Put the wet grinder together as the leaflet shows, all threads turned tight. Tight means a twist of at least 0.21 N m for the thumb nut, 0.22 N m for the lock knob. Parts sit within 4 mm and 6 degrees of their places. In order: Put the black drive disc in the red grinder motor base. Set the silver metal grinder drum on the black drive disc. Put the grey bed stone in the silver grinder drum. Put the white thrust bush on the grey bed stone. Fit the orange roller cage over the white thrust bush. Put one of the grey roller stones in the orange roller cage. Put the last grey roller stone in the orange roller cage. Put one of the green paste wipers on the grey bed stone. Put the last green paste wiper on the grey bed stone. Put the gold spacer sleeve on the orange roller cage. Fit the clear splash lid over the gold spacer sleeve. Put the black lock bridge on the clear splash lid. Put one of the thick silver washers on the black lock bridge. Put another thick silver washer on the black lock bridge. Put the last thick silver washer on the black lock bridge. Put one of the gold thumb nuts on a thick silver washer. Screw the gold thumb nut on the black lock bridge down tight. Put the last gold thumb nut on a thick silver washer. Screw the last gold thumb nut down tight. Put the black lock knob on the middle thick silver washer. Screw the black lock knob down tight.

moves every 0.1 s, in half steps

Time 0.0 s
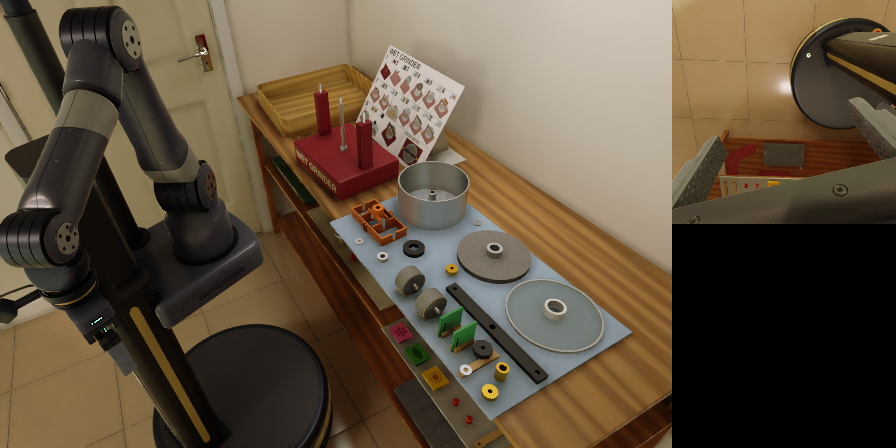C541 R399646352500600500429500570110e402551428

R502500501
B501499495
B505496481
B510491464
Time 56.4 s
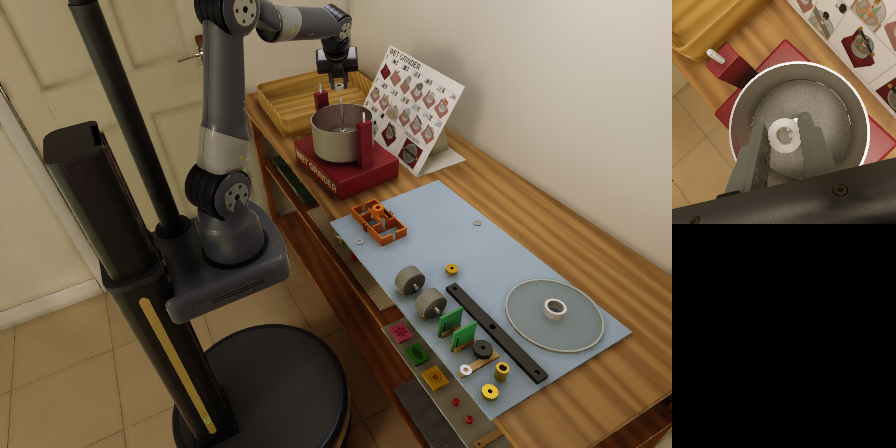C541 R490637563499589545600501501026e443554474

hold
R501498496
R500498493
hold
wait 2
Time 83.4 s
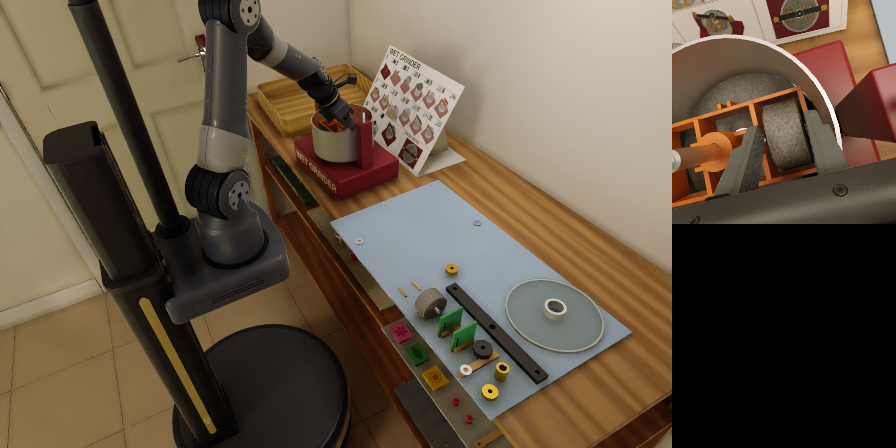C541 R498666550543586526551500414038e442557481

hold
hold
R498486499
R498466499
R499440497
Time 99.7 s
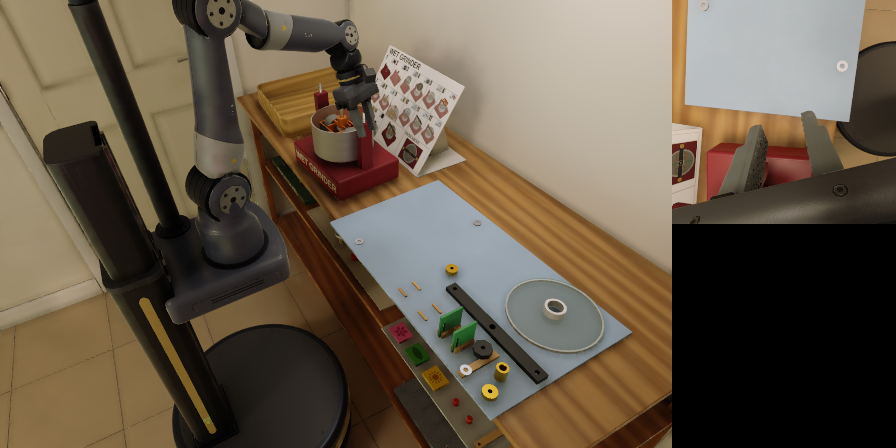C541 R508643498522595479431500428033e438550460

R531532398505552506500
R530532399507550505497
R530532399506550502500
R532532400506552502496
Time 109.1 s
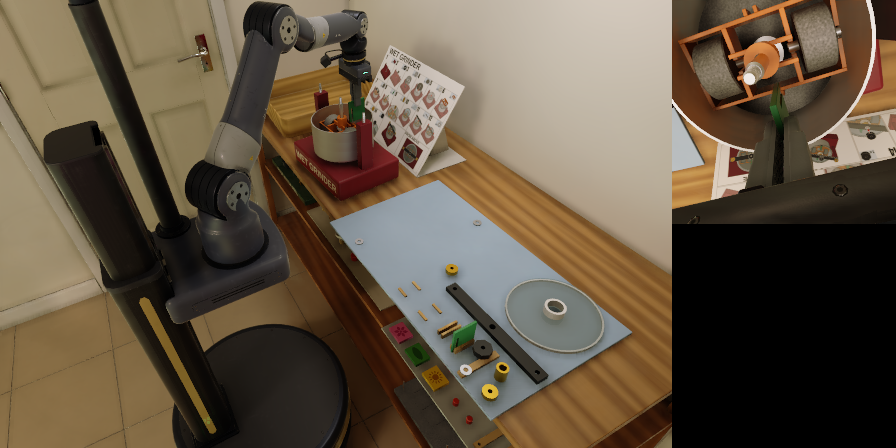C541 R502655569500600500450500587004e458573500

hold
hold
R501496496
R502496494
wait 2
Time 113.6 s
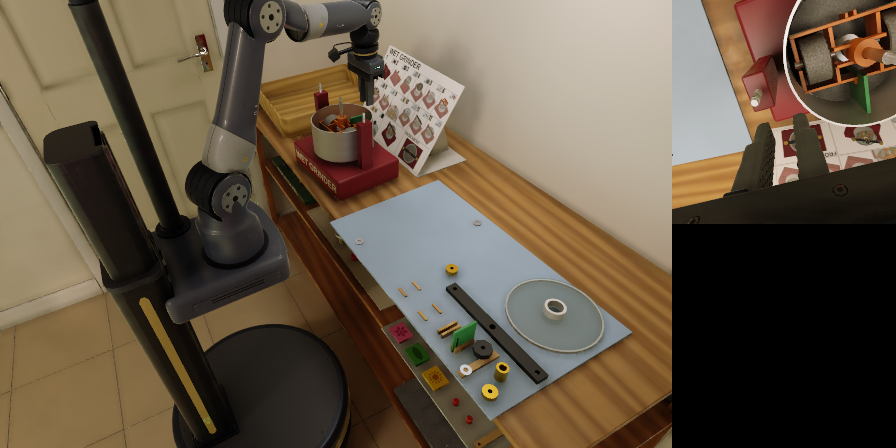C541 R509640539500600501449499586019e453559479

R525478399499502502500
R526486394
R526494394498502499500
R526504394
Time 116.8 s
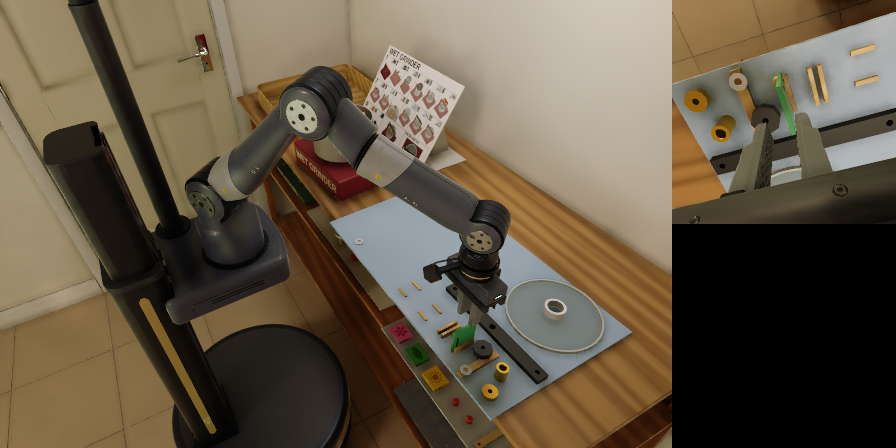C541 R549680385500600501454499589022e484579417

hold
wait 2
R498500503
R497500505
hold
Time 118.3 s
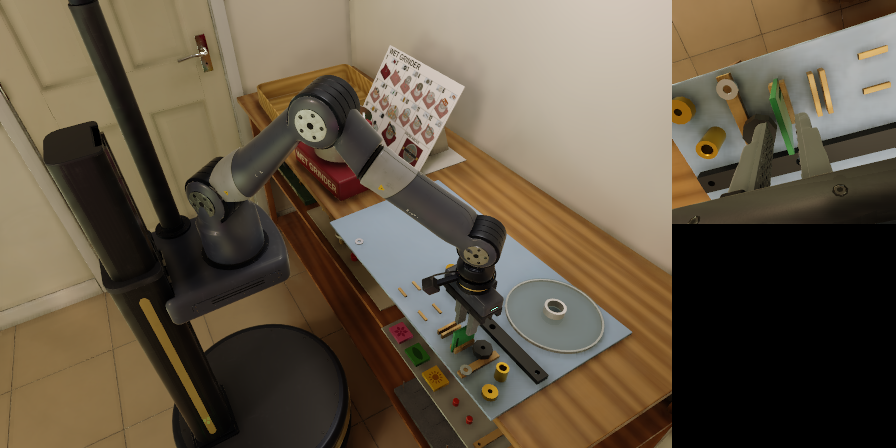C541 R549690386500600501454499589022e487582416

R500520500
R499516502
hold
R497502501
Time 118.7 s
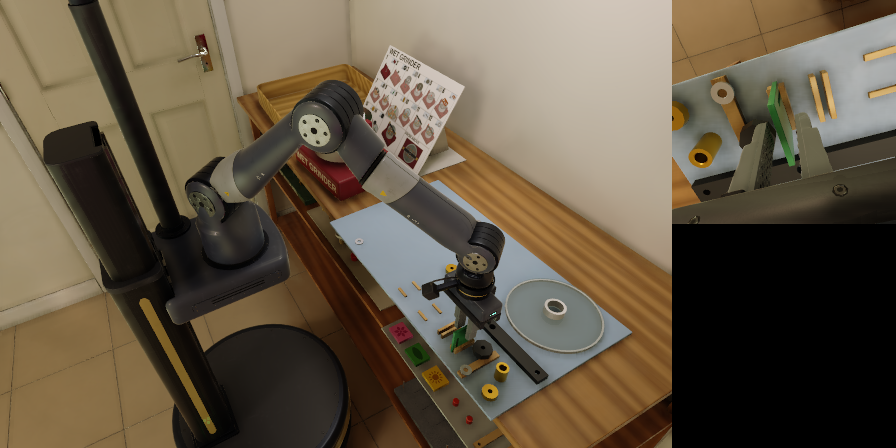C541 R549693386500600501454499589022e488584416

hold
R498498499500500500478
hold
hold
R499498502
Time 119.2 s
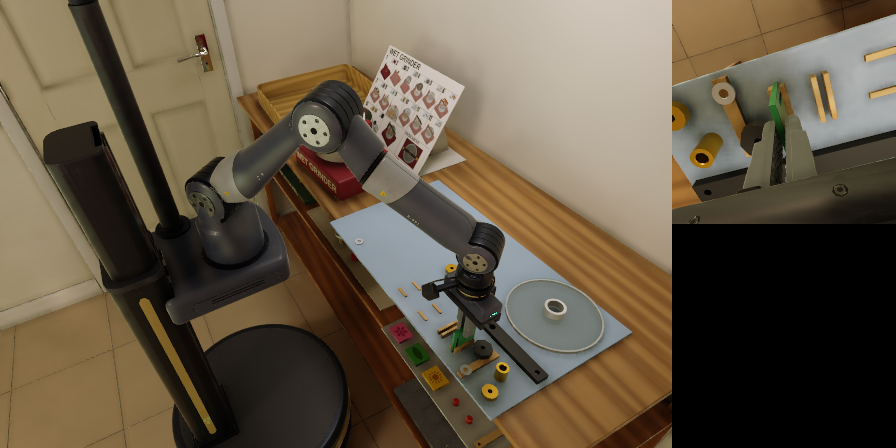C541 R549693386500600501454499589005e488584415

hold
hold
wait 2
R499484502
R497466505498498499500
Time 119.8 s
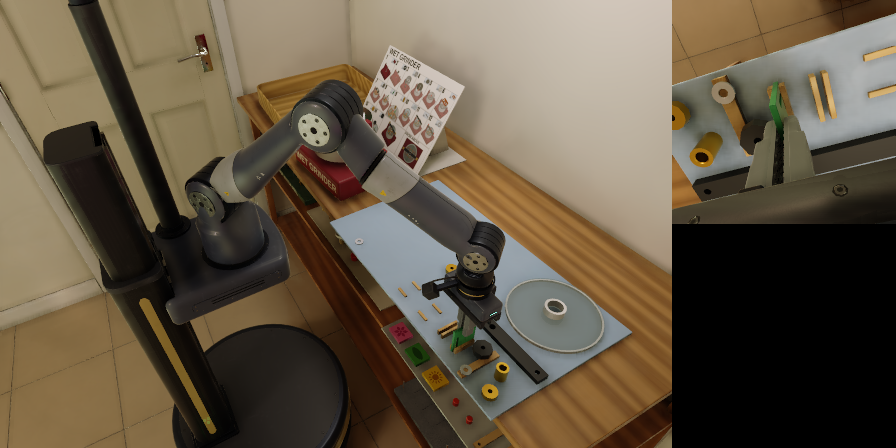C541 R549692386500600501454499589004e488583416

R486456527498486499500
R476452554500472500500
R467448577502460501500
R462450591502452501500
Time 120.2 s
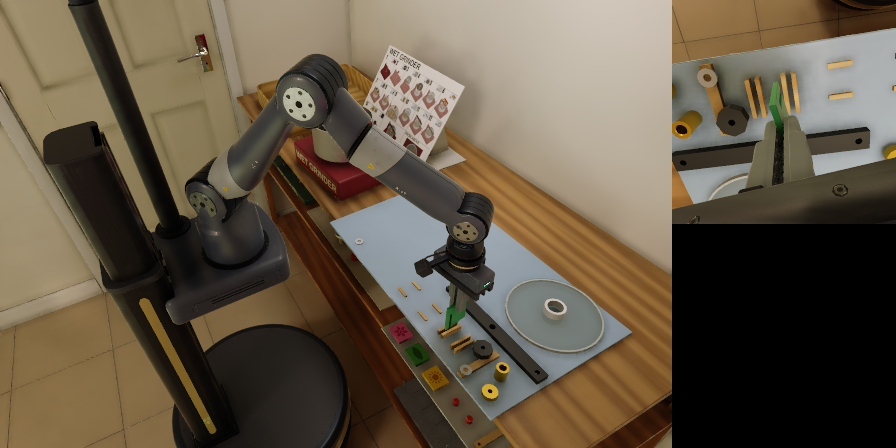C541 R545682397500600500438500579004e481574423

R460454594500448500500
R459454596500448500500
R459454596502450501500
R460454594502450501500
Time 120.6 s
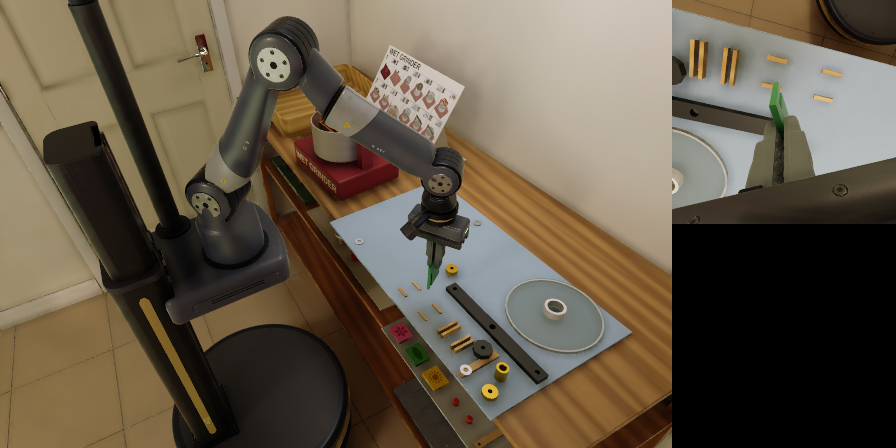C541 R536672417500600500413500549004e470562435

R461454592500448500500
R460454594500448500500
R460454594502450501500
R460454594502450501500
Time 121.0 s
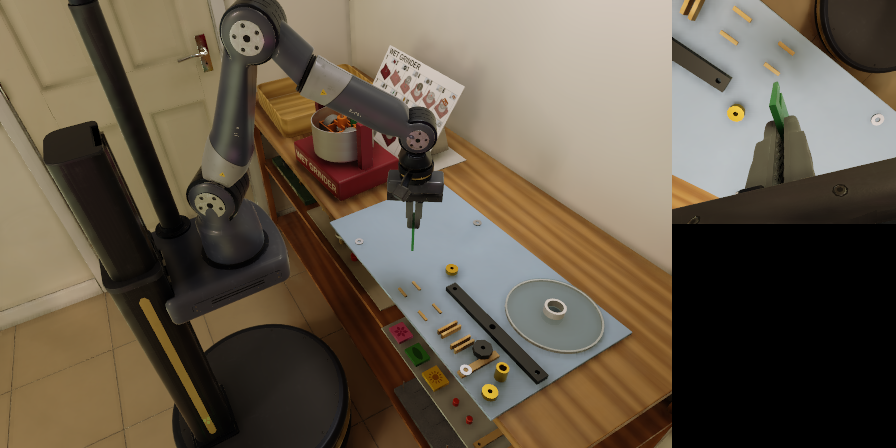C541 R527662438500600500401500512004e458555444

R461454592502450501500
R460454594500448500500
R459456596500448500500
R459458596502448501500
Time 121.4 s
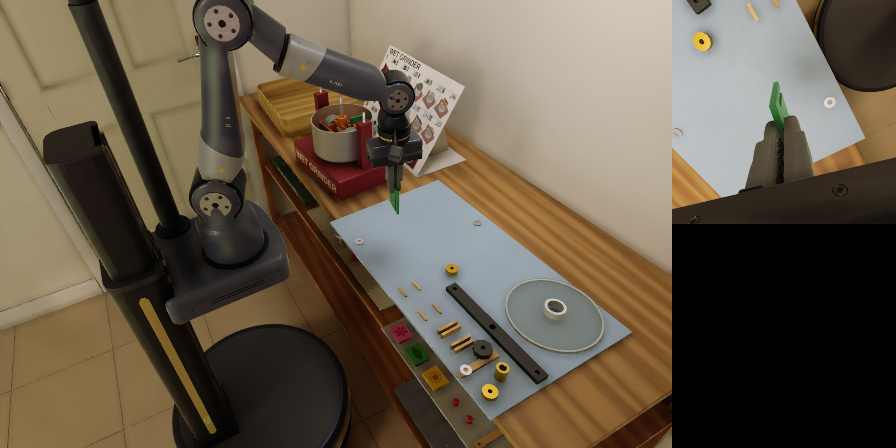C541 R518652458500600500404500473004e445551450

R459464596502448501500
R461468597502448501500
R460472601502446501500
R460476601502444501500
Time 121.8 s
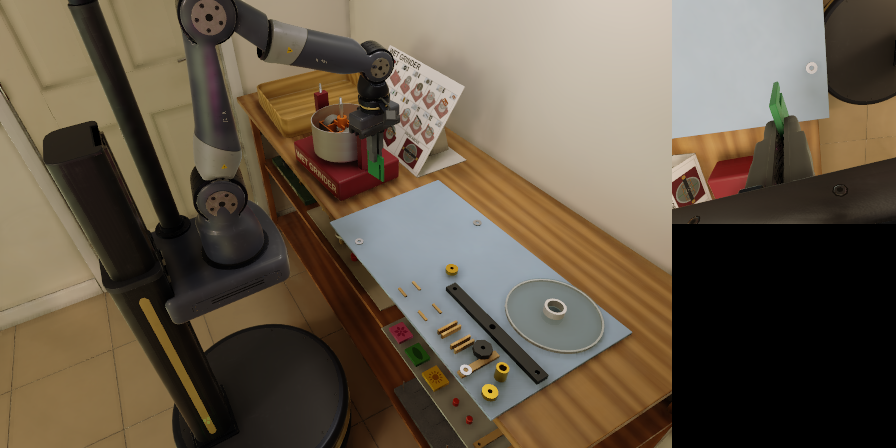C541 R509645480500600500422500437004e438549453

R457482602502444501500
R457486602502446501500
R459492603500446500500
R459496603500444500500
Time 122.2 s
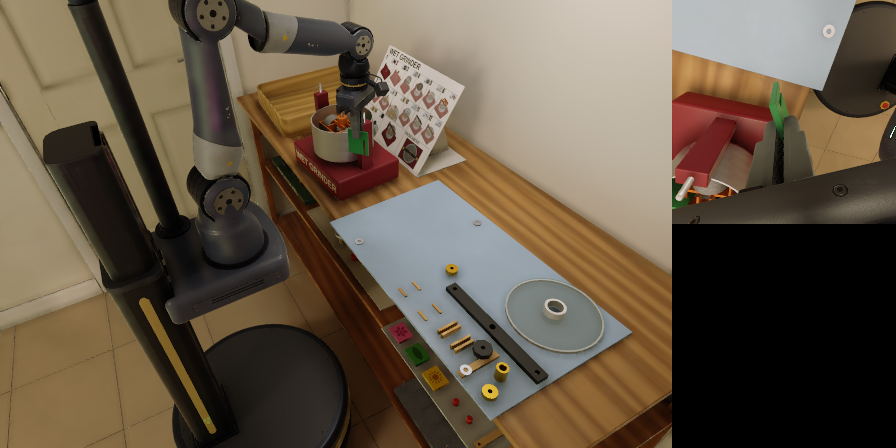C541 R500642502500600499455499411004e436549457

R459498603502444501500
R459500603502444501500
R459500603502446501500
R458500604502444501500
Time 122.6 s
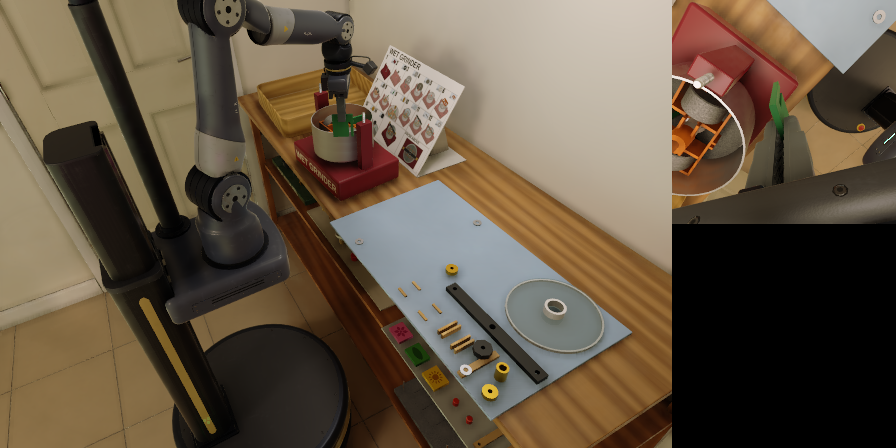C541 R490642524500600499496499400004e439551466

R459500603502444501500
R460502601502446501500
R461506597502448501500
R465512587503452499500
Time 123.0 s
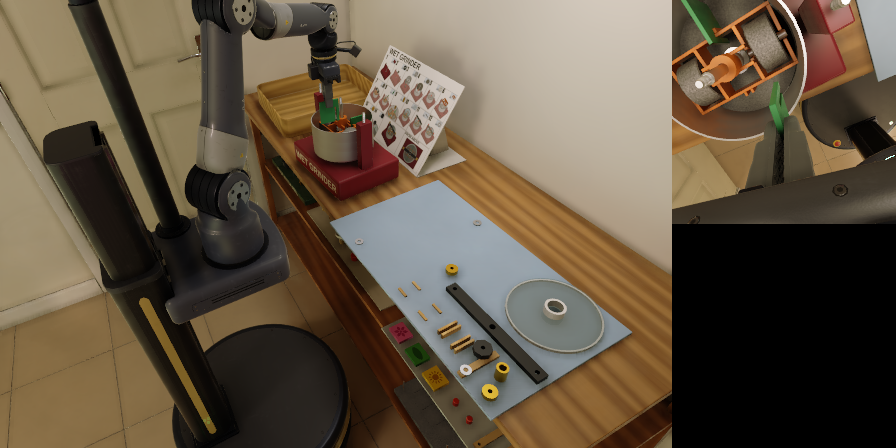C541 R481643547499600499538499407004e441555478

R477532555503470499500
R490552522502486501500
R498552503
R501538498
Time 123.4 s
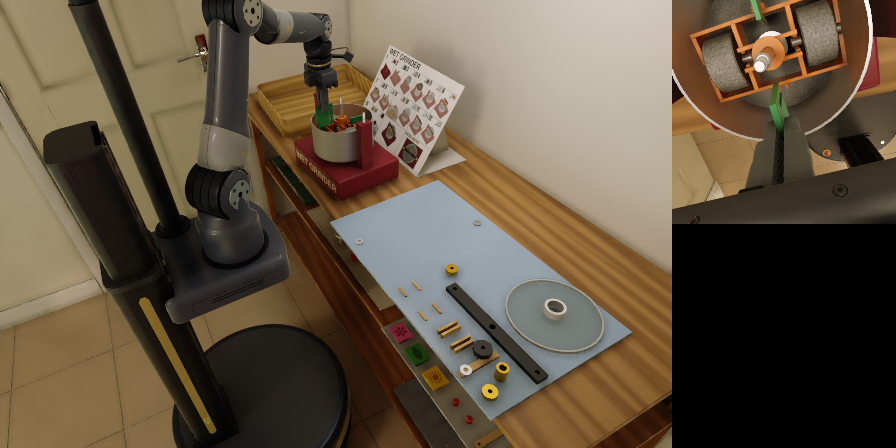C541 R477652555499600500551500414004e443559486

R499520497
hold
hold
hold
R502498497
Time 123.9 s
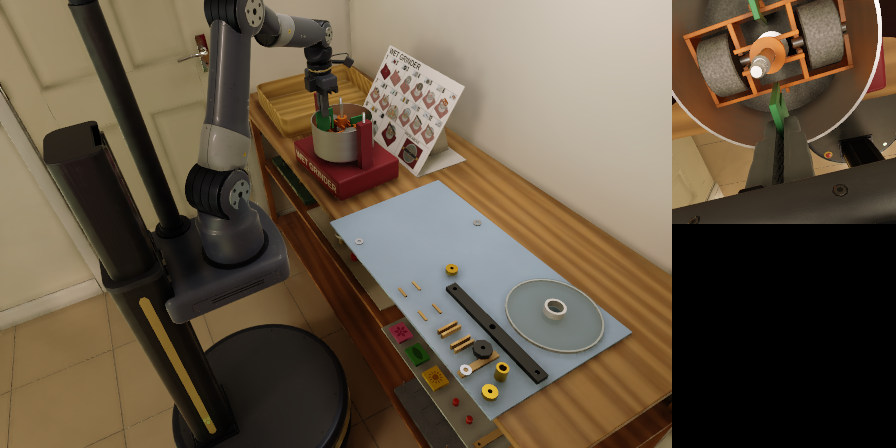C541 R477655554499600500551500414004e443559487

hold
hold
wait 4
R501498496
hold
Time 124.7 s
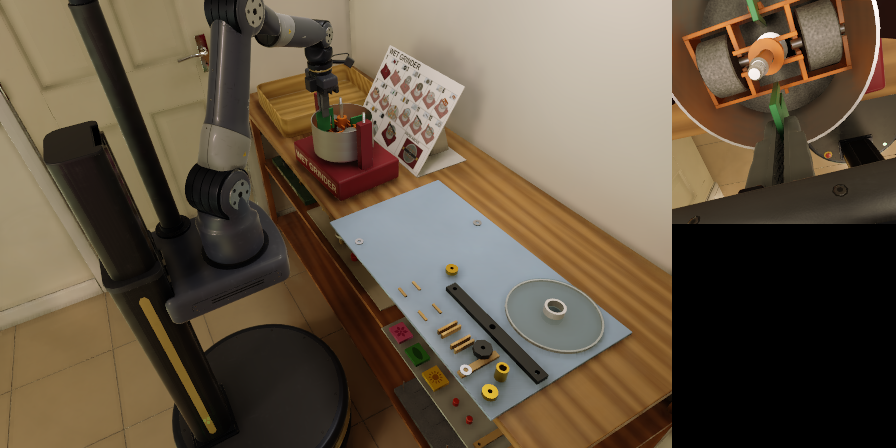C541 R478655554499600500551500414004e443559486

R501498496
hold
hold
R501506496
R501512496500498500500
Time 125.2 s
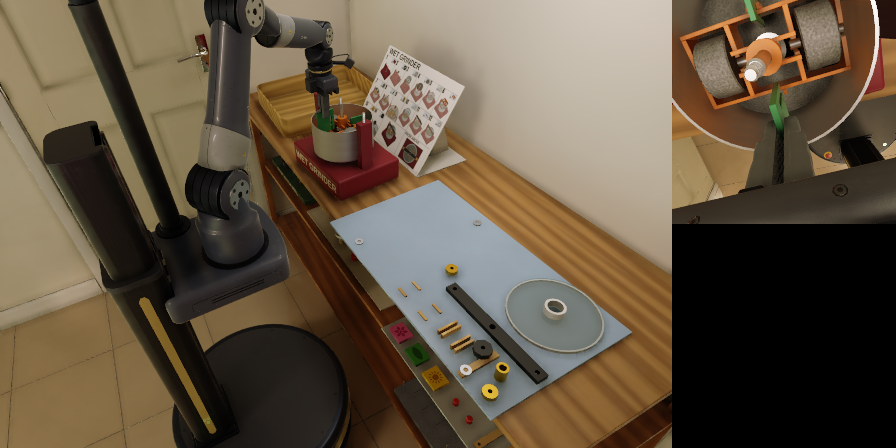C541 R478656554499600500551500414004e443559486

R501514496
R499514497
R499508497
hold
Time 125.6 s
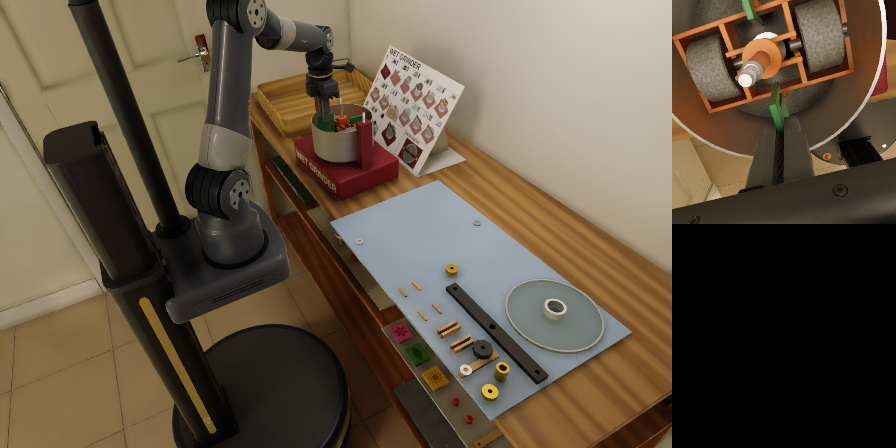C541 R478658554499600500551500414004e444560487

hold
R501512498
R501526498
R501534498
R499534497
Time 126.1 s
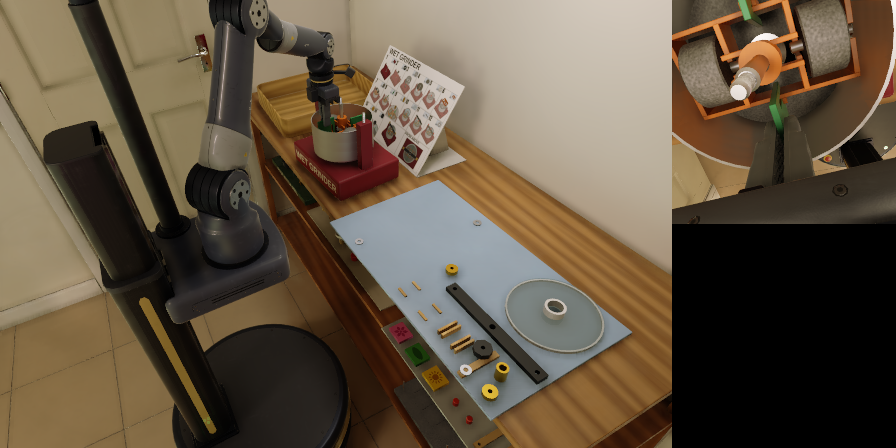C541 R478663554499600500551500414004e445561489

R498530499
R498520499
hold
hold
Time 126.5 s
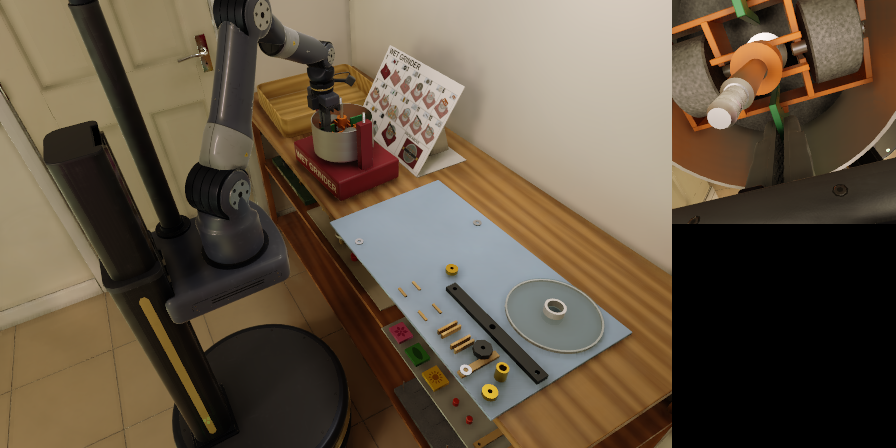C541 R478668554499600500551500414004e446562491

hold
R499500497500500500515
hold
hold
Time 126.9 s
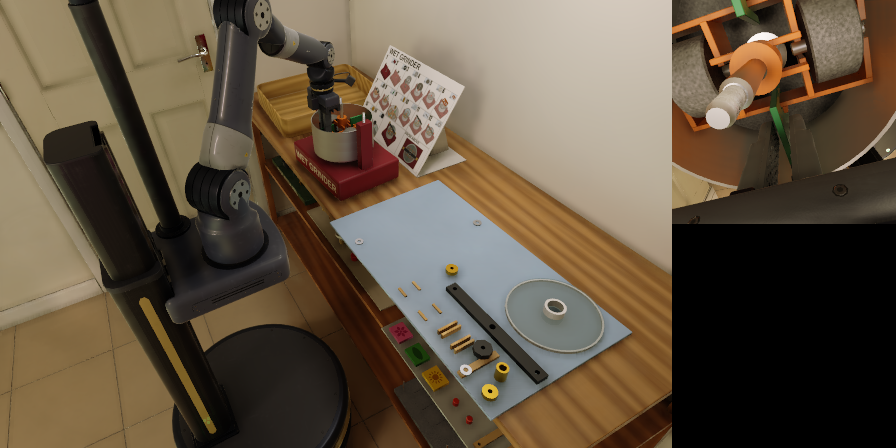C541 R478668554499600500551500414017e446562491

hold
hold
hold
R501482498
R502466494500502500500
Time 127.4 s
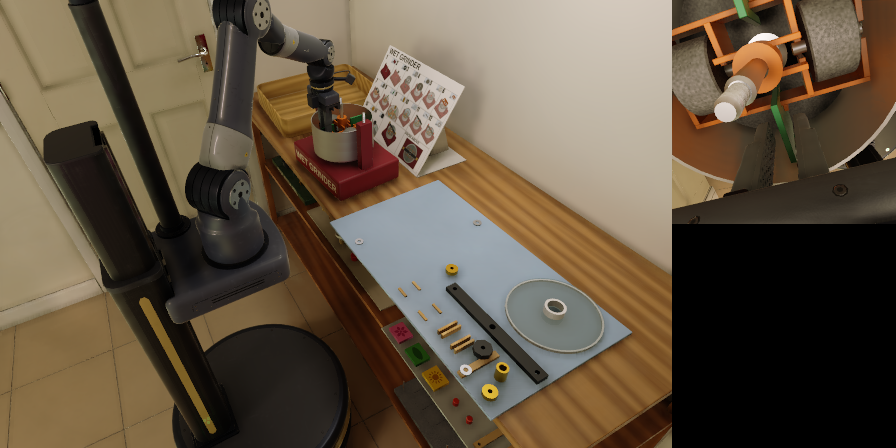C541 R478666554499600500551500414019e446562491

R507452478500506500500
R517446461500512500500
R529458433500522500500
R539478411500530500503
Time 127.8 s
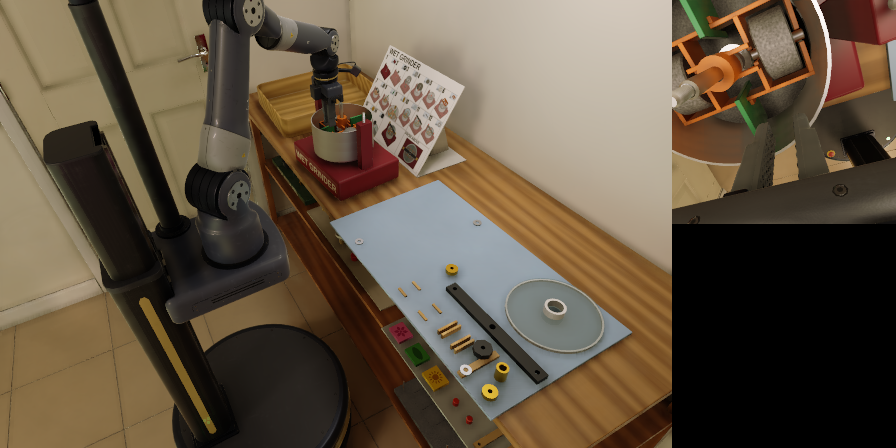C541 R483657543499600500540500408019e444557482

R545488398500532500500
R545490398500532500504
R545492398498534499500
R544496399498534499500
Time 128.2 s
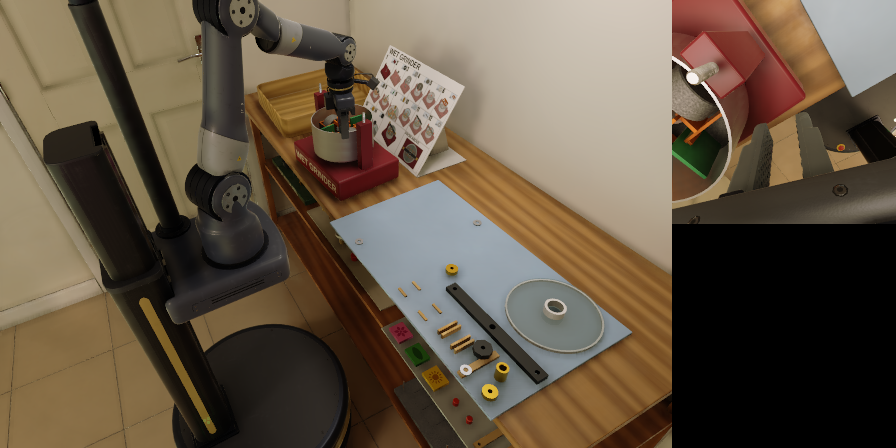C541 R493655521499600500516500401023e443553470

R545500398500534500500
R545502398500534500500
R544506399498532499500
R544510399498532499503
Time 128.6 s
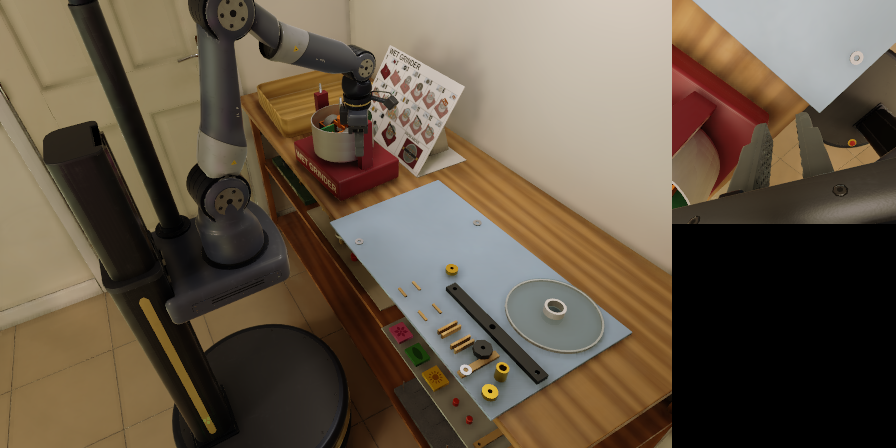C541 R503656500499600501491500400023e443551462

R544512399498534499500
R545516398498534499500
R545518402498532499500
R544522404500532500503
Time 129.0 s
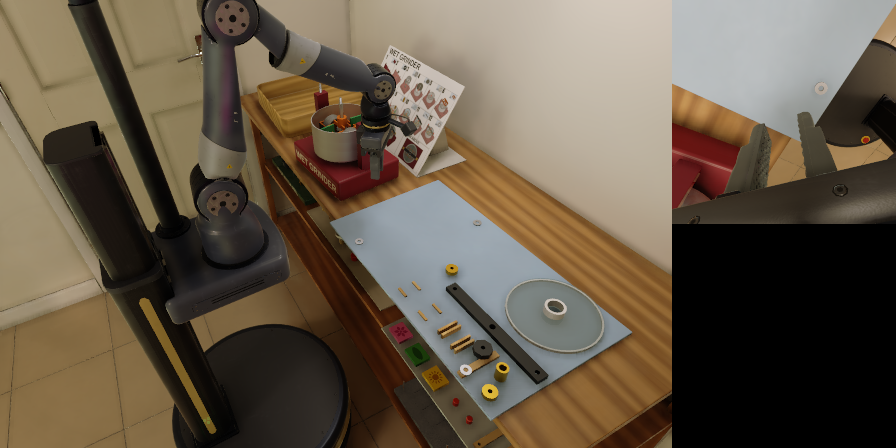C541 R512660478499600501466500406029e447552457

R546524401500534500500
R547522399498534499500
R545522402497532501500
R543522401498532499500
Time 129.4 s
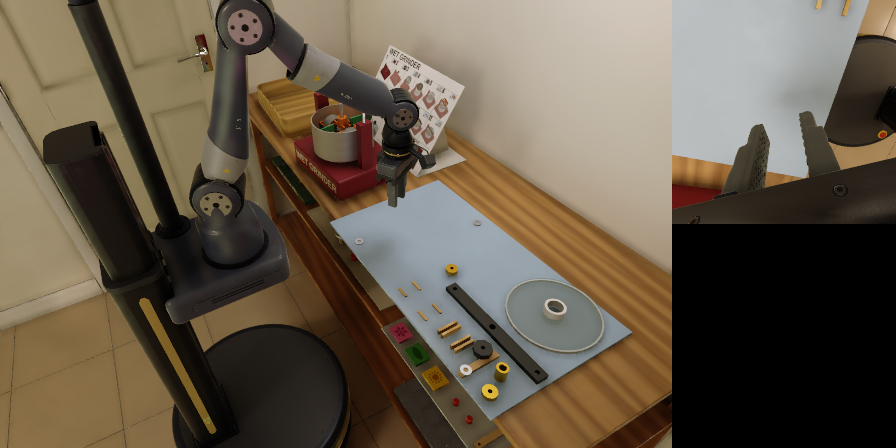C541 R522665457499600501443500418029e455554451

R545522402498532499500
R545522402498532499503
R545524402498532499500
R545524402498532499500
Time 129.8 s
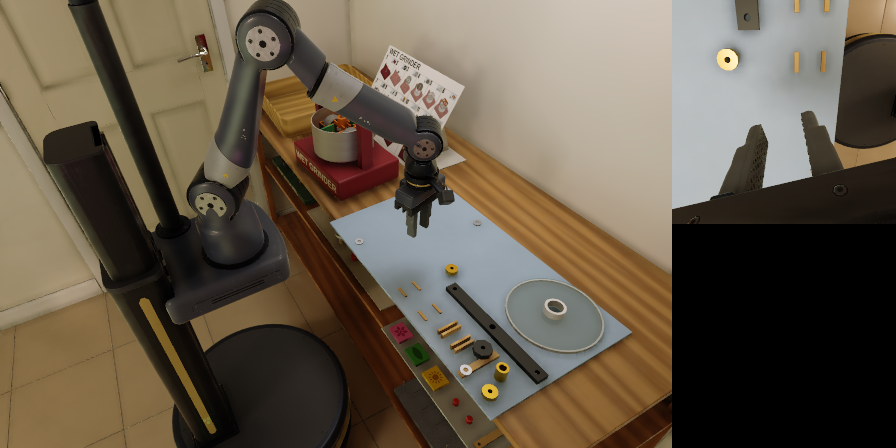C541 R532670435499600501425500434032e465558444

R545522402498532499500
R544522404500532500503
R544522404500534500500
R543524401498534499500
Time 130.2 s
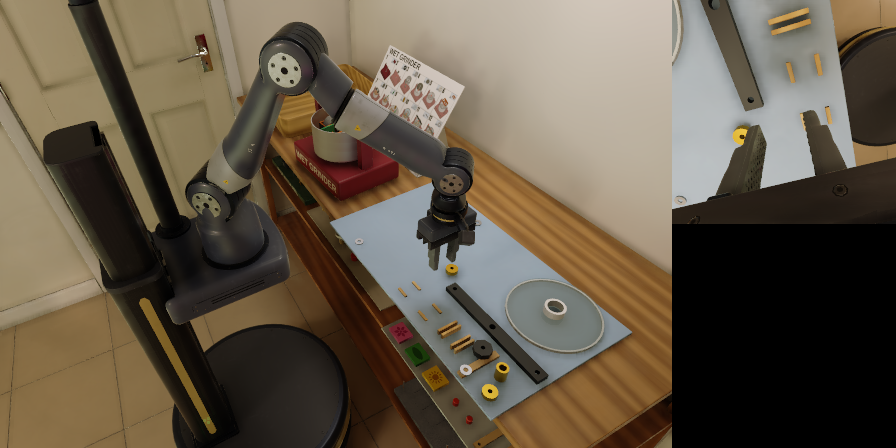C541 R543675414499600501411500455035e475566433

R542522403498532499500
R541522404498532499500
R545522402498532499500
R545522402498532499503
